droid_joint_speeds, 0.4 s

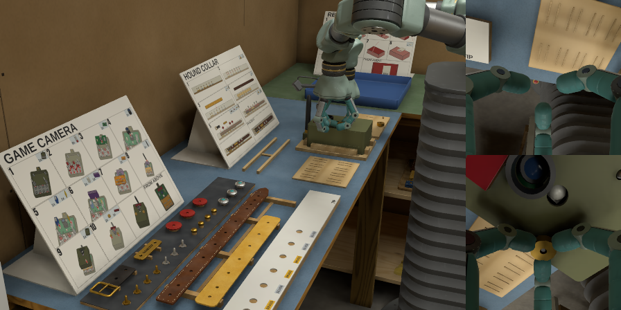R joints 92 11 -106 104 -118 89 57, 428 9 86, 0 -1 -100, -99 -16 0, 19, tips 0 -16 132, 16 9 131, -16 8 131. L joints 117 44 -127 121 -104 77 -3, 420 226 152, -1 -1 -100, 64 -77 0, 29, tips 0 23 133, 20 -11 133, -19 -11 133. Torso joints 418. Base. Camera 173 1632 663, 32 -87 -38, -94 -34 0

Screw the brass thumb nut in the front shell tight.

[-0.07, 0.01, 0.09, 0.00, -0.09, 0.12, 0.69, 0.97, 0.000, 0.000, 0.000, 0.001, 0.003, 0.002, -0.001, -0.002, 0.000, 0.00, 0.00, 0.00, 0.00, 0.00, 0.00, 0.00, 0.79, 0.000, 0.000, 0.000, 0.000, 0.000, 0.000, 0.000, 0.000, 0.000, 0.000, 0.000, 0.000, 0.000]
